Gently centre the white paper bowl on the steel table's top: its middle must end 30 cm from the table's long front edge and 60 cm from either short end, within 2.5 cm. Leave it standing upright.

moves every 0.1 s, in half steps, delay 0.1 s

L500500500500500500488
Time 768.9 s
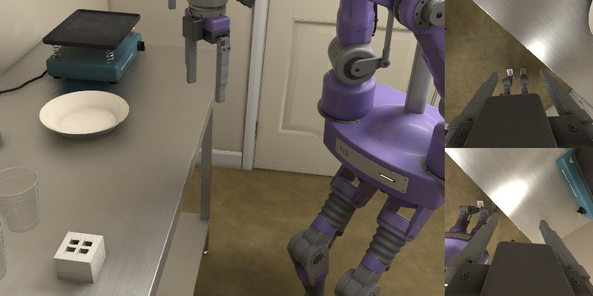C534 R482600550500600500440500580080e585544551 L498603453500600500440500580080e596564474

L493506507502496504500
L482516518507492509476
L469526531512488515500
L460536543514482521488
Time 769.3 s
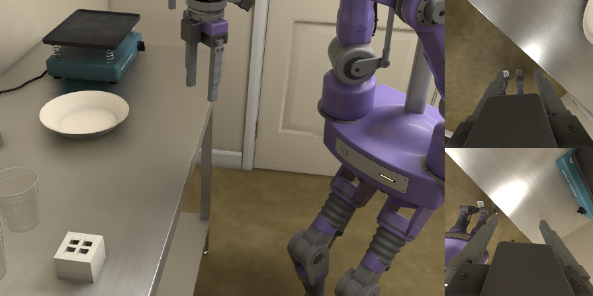C534 R482600550500600500440500580080e585544551 L496606456495600503437495577056e597563474

L453542549517480524500
L451542550519480526489
L449540550519478526500
L449540550519478526488
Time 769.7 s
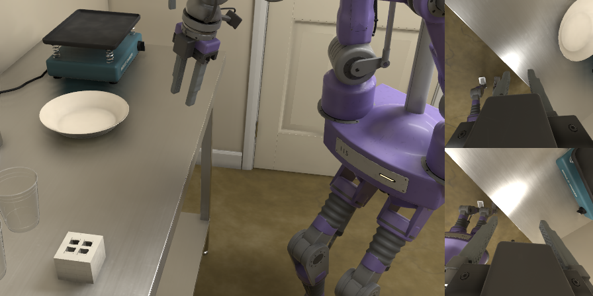C534 R482600550500600500440500580080e585544551 L485615466476596513429473565033e602559475

L449540550519478526500
L449540550519478526500
L449540548519478526500
L451540548519480526500
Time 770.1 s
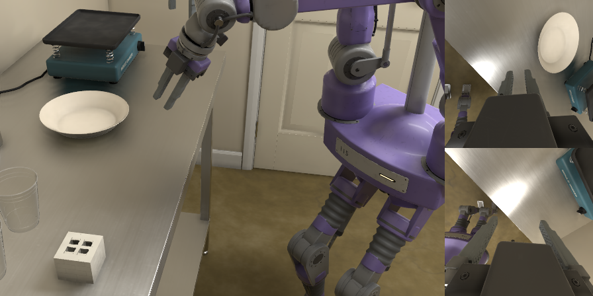C534 R482600550500600500440500580080e585544551 L474623477455587520427451547021e604557477

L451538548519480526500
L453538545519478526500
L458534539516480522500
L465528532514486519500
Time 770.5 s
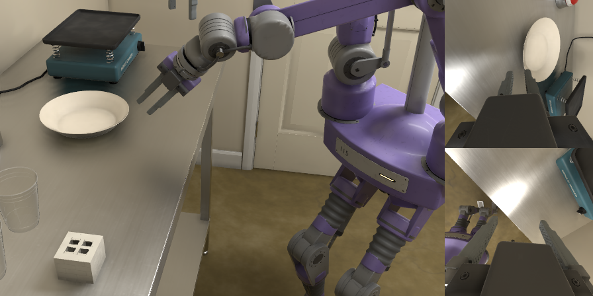C534 R482600550500600500440500580080e585544551 L464632487436574523432432528021e603557479

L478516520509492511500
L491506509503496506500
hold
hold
